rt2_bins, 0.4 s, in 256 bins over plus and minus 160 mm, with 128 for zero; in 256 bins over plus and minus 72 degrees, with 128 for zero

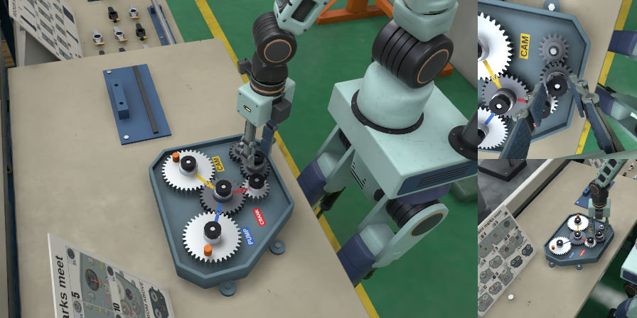R 299 -32 101, 0 0 -100, -91 -41 1, 40. Base. Camera 605 551 828, -27 -60 -75, -94 34 7

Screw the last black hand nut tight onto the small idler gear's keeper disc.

0 128 128 128 128 128 128 181 128 128 128
